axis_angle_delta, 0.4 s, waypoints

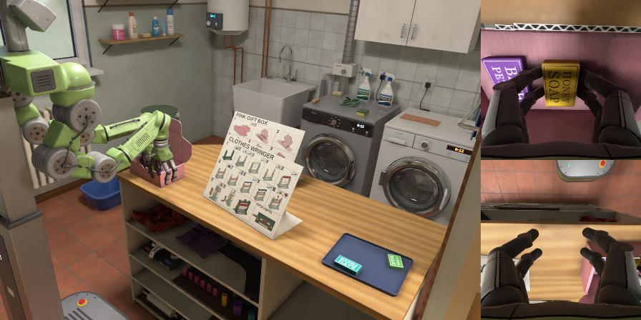R 427 -199 959, 0 0 -100, 0 100 0, 67, tips 18 -42 147, 18 42 146, -18 42 146, -18 -42 147. L 565 29 868, 0 0 -100, 5 100 0, 52, tips 18 34 147, 18 -34 146, -18 -34 146, -18 34 147. Base. Camera -558 -1305 1739, 74 52 -43, 59 -80 4

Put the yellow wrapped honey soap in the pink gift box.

right position: 0.0 0.0 0.0; gripper: 6.8; thumb: 0.0 0.0 0.0; index: 0.0 0.0 0.0; middle: 0.0 0.0 0.0; ring: 0.0 0.0 0.0
left position: 0.0 0.0 -0.1; rotation: 0.87 0.50 -0.03 0.2; gripper: 6.9; thumb: 0.0 0.7 0.0; index: 0.0 -1.0 0.0; middle: 0.0 -1.0 0.0; ring: 0.0 1.1 0.0
